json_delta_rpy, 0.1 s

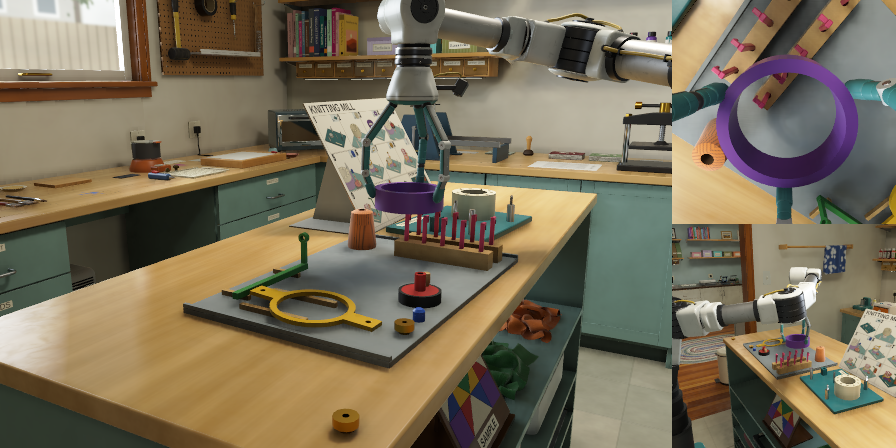R 570 -212 129, 1 0 -100, 0 100 0, 109, tips 0 -57 199, 54 31 199, -54 31 199. Camera 278 780 311, 39 -89 -23, -92 -39 -1

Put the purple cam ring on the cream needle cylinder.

{"arm": {"position": {"x": -5.1, "y": -25.3, "z": 0.0}, "grip": 0.53}}
